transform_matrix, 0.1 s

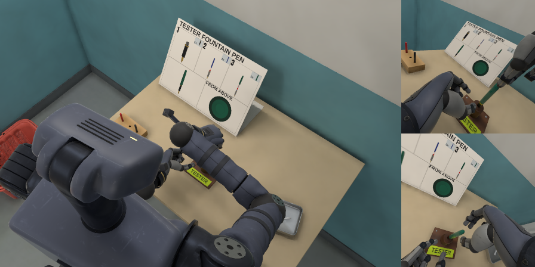R 491 5 179, 1 1 -100, 90 -44 0, 26, tips 14 26 124, 23 67 126, 6 67 125, -10 40 65, -21 39 59. L 457 53 98, 58 -64 -50, -74 -67 0, 14, tips 15 -26 124, 15 -68 126, 7 -44 74, -10 -40 66, -22 -40 58. Base. Camera -85 -263 1274, 47 24 -85, 45 -89 0
right matrix: 0.439 0.898 0.006 0.491 0.898 -0.439 0.014 0.005 0.015 -0.001 -1.000 0.179; gripper: 0.026; thumb: 0.014 0.026 0.124; index: 0.023 0.067 0.126; middle: 0.006 0.067 0.125; ring: -0.010 0.040 0.065; little: -0.021 0.039 0.059
left matrix: 0.334 -0.743 0.580 0.457 -0.371 -0.669 -0.644 0.053 0.867 -0.001 -0.499 0.098; gripper: 0.014; thumb: 0.015 -0.026 0.124; index: 0.015 -0.068 0.126; middle: 0.007 -0.044 0.074; ring: -0.010 -0.040 0.066; little: -0.022 -0.040 0.058
base: 0.000 0.000 0.000

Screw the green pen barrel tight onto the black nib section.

right matrix: 0.435 0.898 0.060 0.482 0.889 -0.439 0.127 -0.024 0.140 -0.002 -0.990 0.214; thumb: 0.015 0.026 0.124; index: 0.024 0.067 0.126; ring: -0.010 0.040 0.066
left matrix: 0.331 -0.744 0.581 0.437 -0.370 -0.668 -0.645 0.086 0.868 -0.001 -0.496 0.128; middle: 0.007 -0.044 0.075; ring: -0.010 -0.040 0.065; little: -0.021 -0.040 0.059
